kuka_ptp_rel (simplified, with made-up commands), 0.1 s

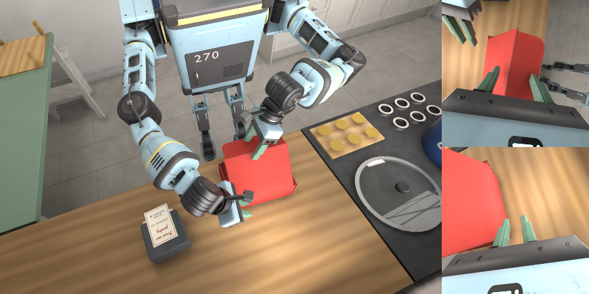R joints 97 13 -79 41 107 -73 -65, 652 -72 954, 1 55 -84, 100 -4 -2, 24. L joints 95 21 -69 95 82 -84 -21, 497 -5 1037, 7 -38 -92, -100 1 -8, 64. Torso joints 470. Base. Camera 866 -160 1629, -55 9 -83, 25 97 -6

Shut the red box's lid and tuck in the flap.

R: PTP_REL {A1 -1.57, A2 -1.83, A3 0.17, A4 -1.55, A5 -0.69, A6 1.21, A7 -1.26}
L: PTP_REL {A1 -0.85, A2 0.30, A3 -0.87, A4 2.28, A5 -2.81, A6 1.33, A7 1.64}
L: GRIP(63.8)
